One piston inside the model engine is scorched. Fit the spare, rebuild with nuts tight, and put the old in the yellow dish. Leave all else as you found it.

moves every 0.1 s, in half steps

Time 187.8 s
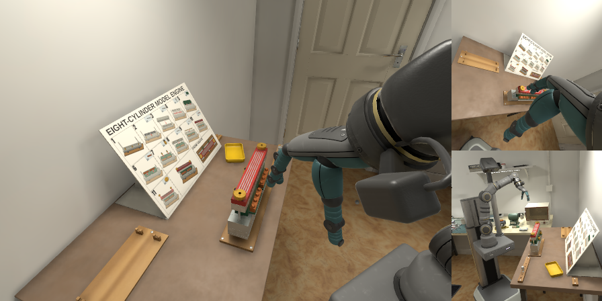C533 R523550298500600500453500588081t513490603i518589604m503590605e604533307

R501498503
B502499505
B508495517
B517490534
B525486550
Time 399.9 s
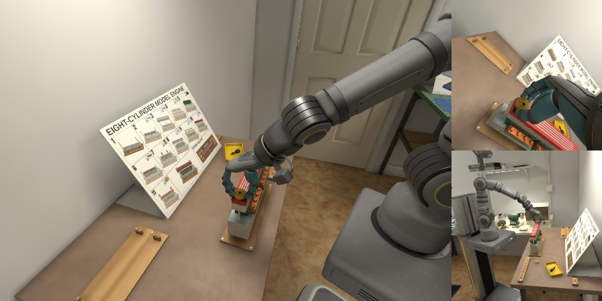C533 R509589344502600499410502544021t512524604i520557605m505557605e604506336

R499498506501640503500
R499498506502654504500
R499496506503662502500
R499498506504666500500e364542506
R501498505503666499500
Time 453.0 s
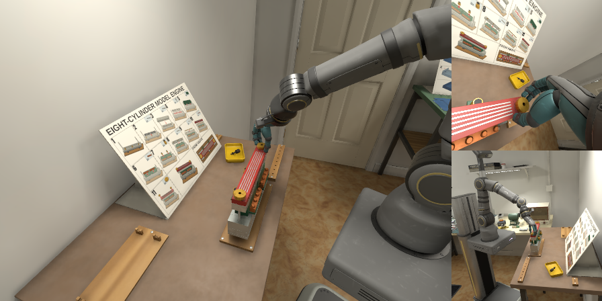C533 R528589394502600499459502591034t512516604i520563605m506562605e601506339

R500496504502410504500
R500496504501418503500
R499496506501418503500
R499498506502418501500
R499498506501418503500
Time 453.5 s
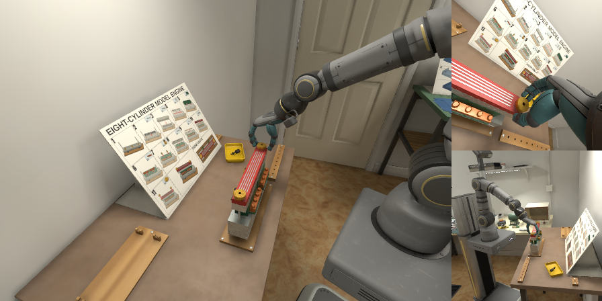C533 R528589394501600499416502555034t512516604i520563605m506562605e605506339

R498498503501416503500
R496496502501398503500
R496496502501374503500
R496496502500352504500
R496498502500340504500
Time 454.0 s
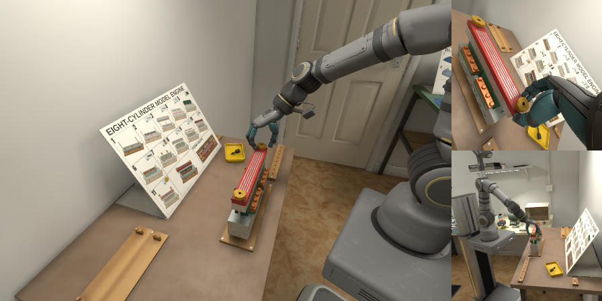C533 R528589395502600500401502488034t512516604i520563605m506562605e596507346

R499498502498334503500
R499500502499330502500
R502502501497330501500
R502502501498330499500t500501500m500498500e406570561
R503502502497330498500t500505500i500496500m500495500
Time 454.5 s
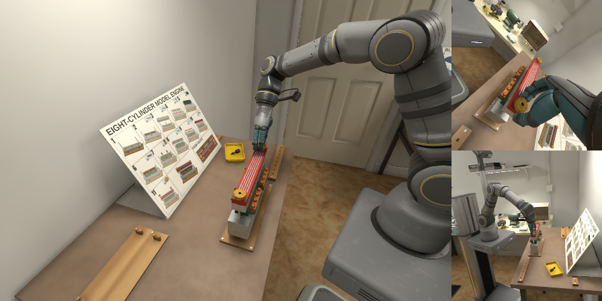C533 R527589395499600501467501406034t512516604i520563605m506562605e578517361

R502500501498332499500m500495500
R502500501499368497500t500505500i500496500m500494500
R502500501499416497500t500504500i500496500m500499500
Rt500504500i500496500
Rt500501500i499500500m500498499
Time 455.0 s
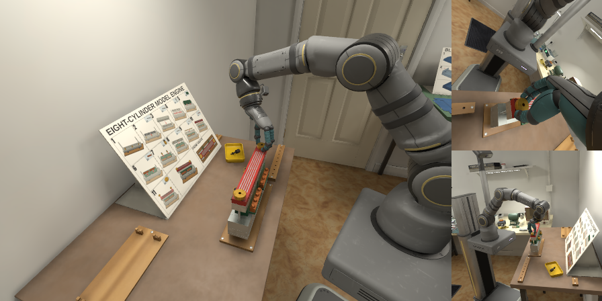C533 R528589395500600500545500411024t513521605i520557605m506558606e568525364

Rt501508498i500497499m499493498
Rt501514496i499494498m499490497
R501498503500502500500t501514496
R501498503500536500500t501514496i499494499
R502498501500584500500
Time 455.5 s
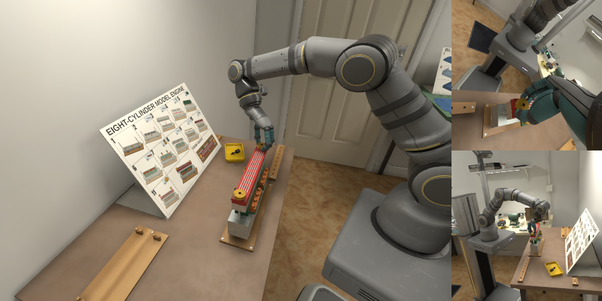C533 R528589395500600500546500411021t513523604i520557605m505556606e568525364

R502498501500628500500e545460487
R500498500499654502500t501514496i499493498m500490496
R499498502499664502500t501517495i499492498m500489496
R499498502499668502500t501519494i499491498
R501498503499670502500m500489496
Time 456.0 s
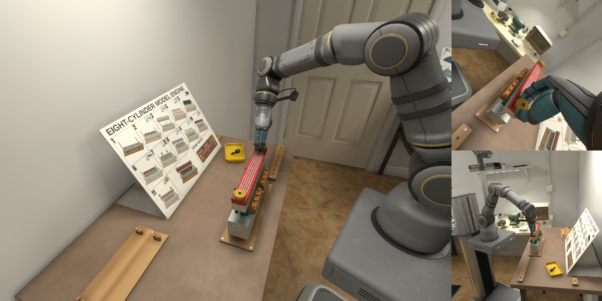C533 R528589395500600501464501407021t513523604i520556605m505556605e579516359

R501498503499670502500
R501498503499670502500
R501500503497668501500
R501500503499650502500
R501498503499626502500
